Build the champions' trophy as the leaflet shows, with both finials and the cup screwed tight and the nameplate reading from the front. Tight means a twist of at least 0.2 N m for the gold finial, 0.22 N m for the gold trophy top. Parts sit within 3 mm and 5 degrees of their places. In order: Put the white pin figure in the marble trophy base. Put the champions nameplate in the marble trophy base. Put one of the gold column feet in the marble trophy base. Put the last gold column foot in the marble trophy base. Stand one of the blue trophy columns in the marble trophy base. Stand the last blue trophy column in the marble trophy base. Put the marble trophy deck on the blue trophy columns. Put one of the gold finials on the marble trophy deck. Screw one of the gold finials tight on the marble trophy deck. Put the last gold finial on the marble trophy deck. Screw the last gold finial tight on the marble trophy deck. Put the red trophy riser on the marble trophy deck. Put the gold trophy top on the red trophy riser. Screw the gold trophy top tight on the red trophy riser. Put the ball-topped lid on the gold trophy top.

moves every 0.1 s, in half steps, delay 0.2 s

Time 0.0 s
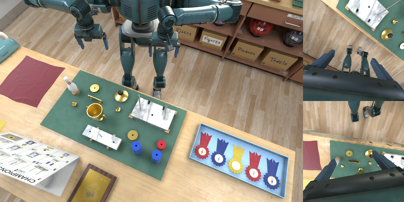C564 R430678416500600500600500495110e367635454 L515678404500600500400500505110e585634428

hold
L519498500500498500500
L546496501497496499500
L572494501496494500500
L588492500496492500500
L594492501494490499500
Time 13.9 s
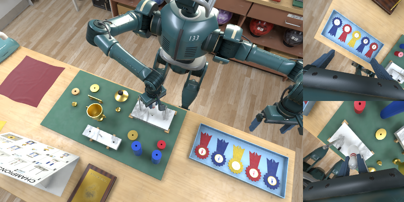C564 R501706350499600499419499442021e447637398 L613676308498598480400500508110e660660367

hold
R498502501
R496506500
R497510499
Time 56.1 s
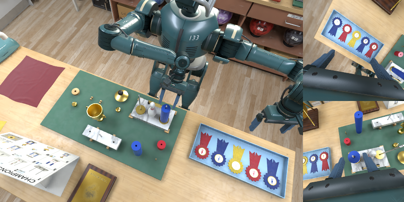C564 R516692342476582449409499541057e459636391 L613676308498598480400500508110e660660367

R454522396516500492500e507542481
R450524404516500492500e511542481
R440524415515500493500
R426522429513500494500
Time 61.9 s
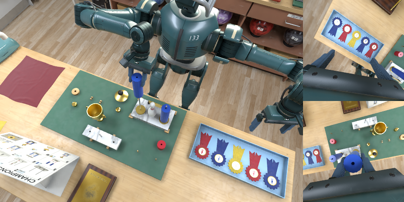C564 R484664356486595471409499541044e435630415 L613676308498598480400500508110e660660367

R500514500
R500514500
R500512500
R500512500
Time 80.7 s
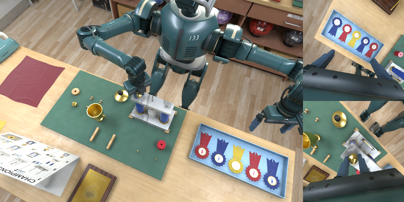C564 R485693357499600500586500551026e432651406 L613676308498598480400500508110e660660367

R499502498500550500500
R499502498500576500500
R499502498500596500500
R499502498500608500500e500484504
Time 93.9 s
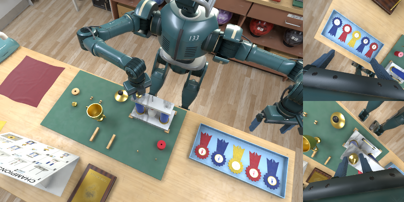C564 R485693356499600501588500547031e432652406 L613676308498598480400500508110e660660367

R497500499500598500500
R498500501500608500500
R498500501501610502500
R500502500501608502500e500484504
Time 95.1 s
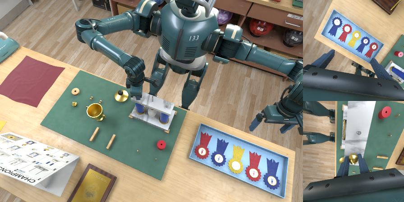C564 R485693357500600500484500401026e432644409 L613676308498598480400500508110e659660367

R502500499500608500500
R501500497500610500500
R501500497500610500500
R501500497500610500500e508476505
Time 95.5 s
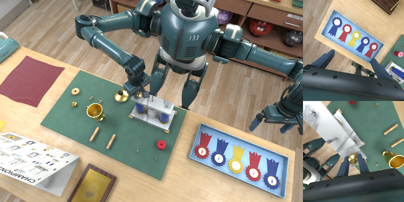C564 R485693357500600500417500443026e432641410 L613676308498598480400500508110e660660367

R501500497500608500500
R501500497500610500500
R501500497502610499500
R498500497502608499500
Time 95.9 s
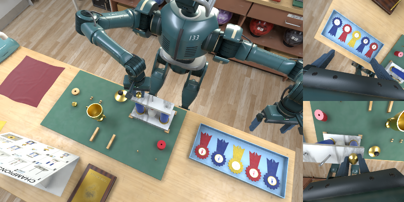C564 R485693357500600499402500522026e434636411 L613676308498598480400500508110e660660367

R498500497500608500500e513472506
R498500497501610502500
R498500497501606502500
R498500497501588502500
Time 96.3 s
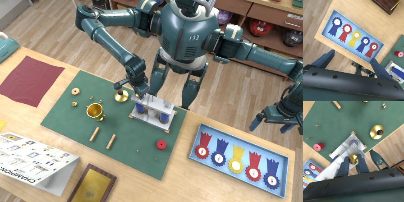C564 R485693357500600500440500580026e435632412 L613676308498598480400500508110e660660367

R499500498501562502500
R497500499501534502500
hold
hold
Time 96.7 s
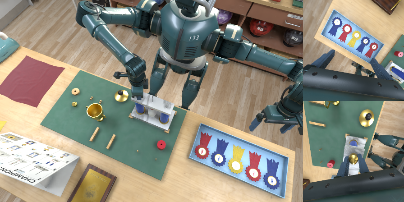C564 R485693357500600500504500600026e438628413 L613676308498598480400500508110e660660367

R497500499500474500511
R497500499500446500500
R500500500500416500500
R500500500498394501500e492518495
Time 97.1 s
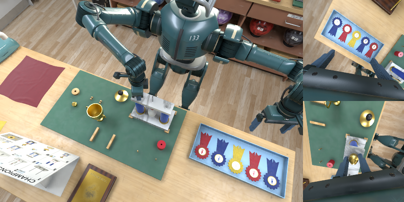C564 R485693357500600500493500600035e437628413 L613676308498598480400500508110e660660367

R500500500498386501500
R500500500500384500500
R498500501500382500500
R498500501500382500500
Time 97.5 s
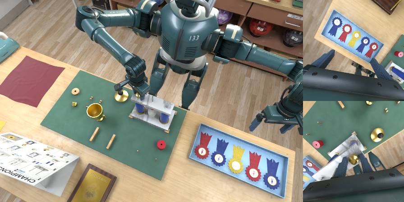C564 R485693357500600499433500574037e435632412 L613676308498598480400500508110e659660367

R500500500500382500500e494518494
R499500498500382500500
R500500500500382500500
R500502500500382500500
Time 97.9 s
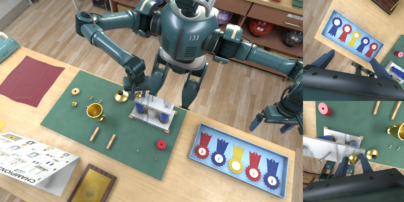C564 R485693357500600500401500485037e433637411 L613676308498598480400500508110e660660367

R500502500500382500500e495518496
R500500500499382498500
R500498500499384498500
R500500500500384500500
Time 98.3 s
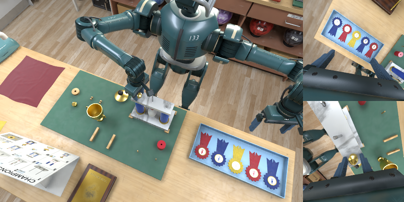C564 R485693357500600500449500414037e432642409 L613676308498598480400500508110e660660367

R499502498500382500500e501512494
R499500498500382500500
R500500500500384500500
R502500499500386500500
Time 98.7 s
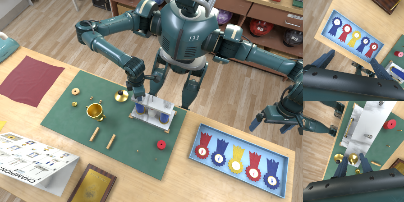C564 R485694357500600501534500406037e432646408 L613676308498598480400500508110e660660367

R502500499500406500500
R500500500500436500463
R500500500500486500500
R500500500500534500500e499486506
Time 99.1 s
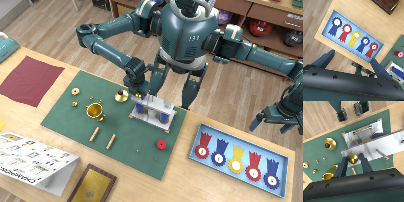C564 R485693357499600501589501454037e432649407 L613676308498598480400500508110e659660366

R500500500500574500500
R500500500500598500500
R500500500500606500500
R500500500500606500500
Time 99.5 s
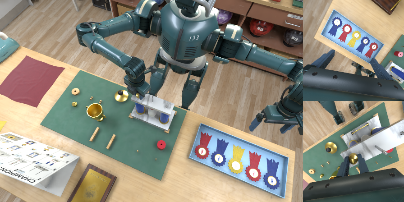C564 R485693357500600501570501429026e432648407 L613676308498598480400500508110e660660367

R500500500500608500500
R500500500500608500500e502482506
R502500499500608500500
R502500499500608500500
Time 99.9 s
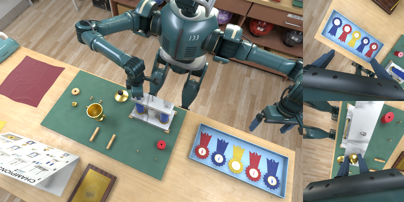C564 R485693357500600500497500400026e432646408 L613676308498598480400500508110e660660367

R502500499500608500500
R502500499502608499500e506478506
R502500499502608499500
R501500497500608500500
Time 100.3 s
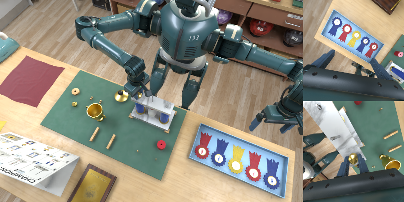C564 R485693357500600499433500426026e432642410 L613676308498598480400500508110e660660367

R501500497500608500500
R501500497500608500500
R501500497500608500500e508476505
R501500497500608500500
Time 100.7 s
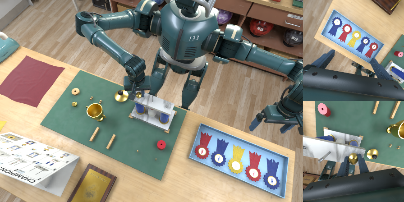C564 R485693357500600499400500507026e433638411 L613676308498598480400500508110e659660366

R501500497500608500500
R499500498500604500500
R499500498500588500500
R499500498502564499500e509482503
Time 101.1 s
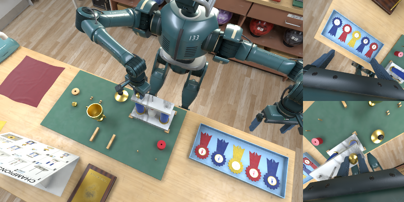C564 R485693357499600499435500576026e435633412 L613676308498598480400500508110e660660367

R500500500501536497500
hold
R502500499500502500500
hold
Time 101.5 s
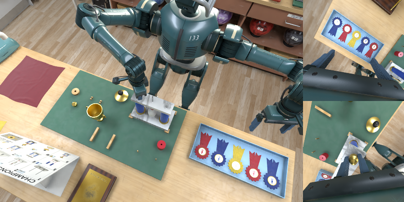C564 R485693357500600500469500595027e436630412 L613676308498598480400500508110e660660367

R502500499500504500500
R502500499500524500500
R500500500500540500500
R500500500500530500500
R500500500500512500500
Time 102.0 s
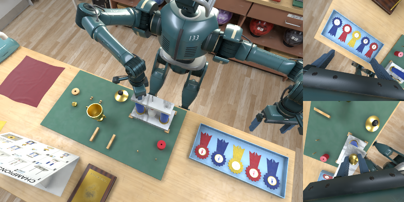C564 R485693357500600500476500597027e437629413 L613676308498598480400500508110e660660367

hold
hold
R500500500500524500500
R499500498500544500500
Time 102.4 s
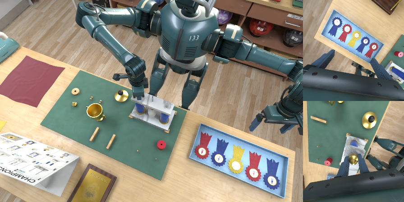C564 R485693357500600500489500599026e437628413 L613676308498598480400500508110e660660367

R501500497500534500500
R502500499
hold
R502500499500502500500
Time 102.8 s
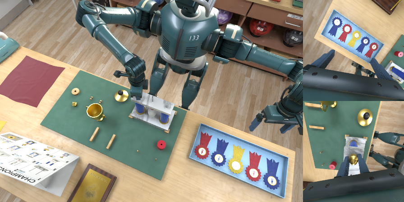C564 R485693357500600500508500600026e438627413 L613676308498598480400500508110e660660367

hold
hold
R501498497500524500500
R501498497500544500500
R499500498500534500500
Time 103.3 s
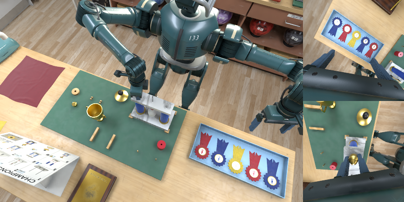C564 R485693357500600500511500599026e438627413 L613676308498598480400500508110e660660367

R499500498
hold
hold
R499500498500480500511
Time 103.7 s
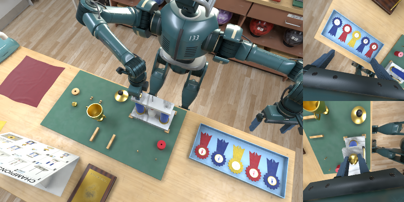C564 R485693357500600500531500595027e439626413 L613676308498598480400500508110e660660367

R499500498498456501500
R500500500500430500500
R501500502500412500500
R500500500500404500500
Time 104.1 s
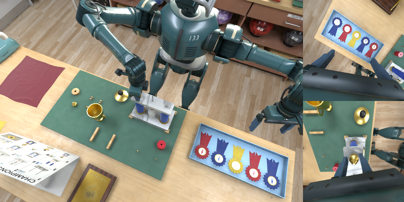C564 R485693357499600500516500599037e438627413 L613676308498598480400500508110e660660367

R500500500500402500500e491518497
R500500500500400500500
R500500500500404500500
R500500500500422500500
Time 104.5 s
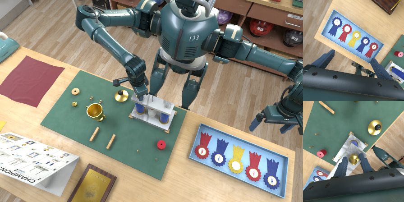C564 R485693357500600500449500586037e436631412 L613676308498598480400500508110e660660367

R500500500499444498463
R501502502499470498500
R501500502500490500500
R500500500
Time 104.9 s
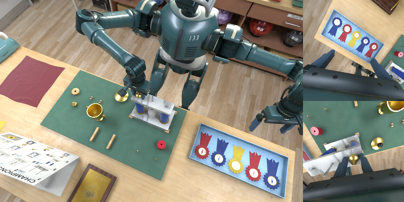C564 R485693357500600500410500543034e434635411 L613676308498598480400500508110e660660367

R500500500500502500500
R500500500500514500500
R500500500500526500500
R500500500500534500500e507486503
